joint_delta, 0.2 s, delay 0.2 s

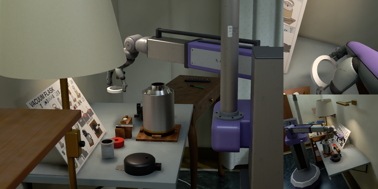R joints -57 92 171 -2 -54 2, 452 652 185, 1 1 -100, 57 82 1, 78, tips 15 0 122, 24 92 122, 6 92 123, -8 29 64, -17 31 57. Torso joints 706. Base. Camera -1353 181 694, 94 19 -28, 18 -98 -4

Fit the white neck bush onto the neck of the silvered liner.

R547536455651438256485t501512501i499493501m500495500r500500498l501500501
